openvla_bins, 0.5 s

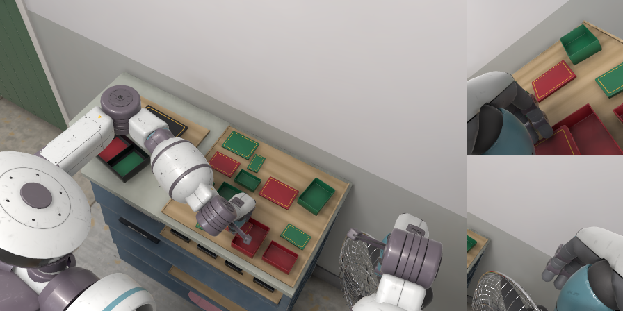R 344 215 1026, -3 58 81, 61 -64 47, 76, tips 22 10 153, 30 107 155, 6 106 155. L 18 210 1462, -7 56 83, -51 69 -51, 36, tips 21 -31 153, 30 -85 154, 6 -89 154. Base. Camera 2267, 3 -58 -81

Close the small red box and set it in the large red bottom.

128 128 128 128 128 128 163 128 128 128 128 128 128 128 128 128 202 166 104 128 129 127 44 128 128 128 128 128 128 128 128 128 128 128 128
